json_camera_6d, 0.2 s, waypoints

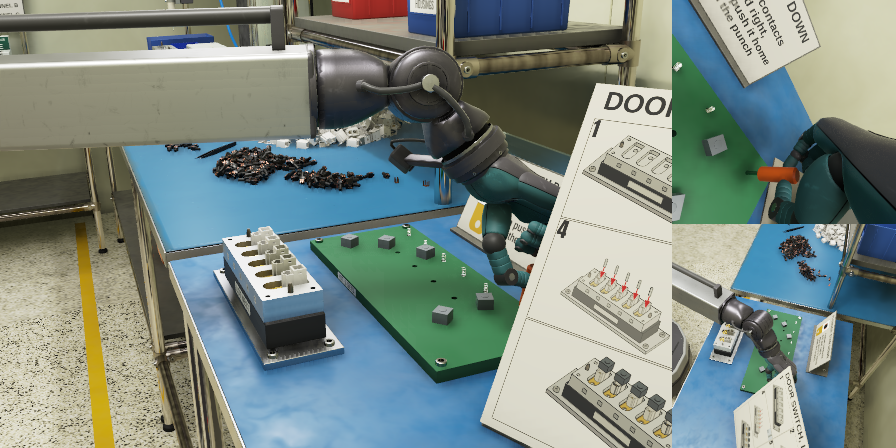R 196 66 715, 9 99 -9, 94 -6 35, 0, tips 15 35 104, 19 60 104, 7 32 70, -8 29 64, -17 31 56. Base. Camera 368, -4 -94 -34
{"arm": {"position": [0.196, 0.066, 0.715], "rotation": [-0.339, 0.111, 0.934, 0.936, -0.055, 0.346], "gripper": 0.000, "thumb": [0.015, 0.035, 0.104], "index": [0.019, 0.060, 0.104], "middle": [0.007, 0.032, 0.070], "ring": [-0.008, 0.029, 0.064], "little": [-0.017, 0.031, 0.056]}, "base": [0.000, 0.000, 0.000]}

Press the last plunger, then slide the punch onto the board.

{"arm": {"position": [0.198, 0.068, 0.715], "rotation": [-0.347, 0.103, 0.932, 0.934, -0.054, 0.354], "gripper": 0.000, "thumb": [0.017, 0.047, 0.096], "index": [0.022, 0.046, 0.096], "middle": [0.007, 0.032, 0.070], "ring": [-0.008, 0.029, 0.063], "little": [-0.016, 0.031, 0.057]}, "base": [0.000, 0.000, 0.000]}
